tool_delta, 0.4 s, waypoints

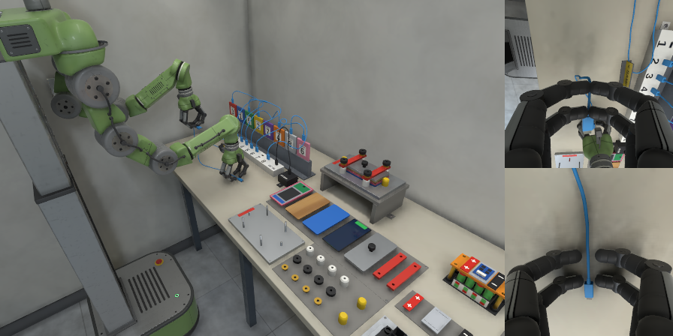R -118 759 1114, 0 100 0, 73 0 68, 14, tips 18 -15 131, 18 15 131, -18 15 131, -18 -15 131. L -291 575 1273, 9 100 3, 79 -9 61, 0, tips 18 7 132, 18 -5 132, -18 -8 132, -18 7 132. Base. Camera 1557, -3 54 84, 100 5 0

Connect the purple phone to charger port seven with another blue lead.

R501500499500500500489t500506500i500495500m500495500r500505500 L500500500500500500500t500490493i500515489m500515491r500485491 B500500500
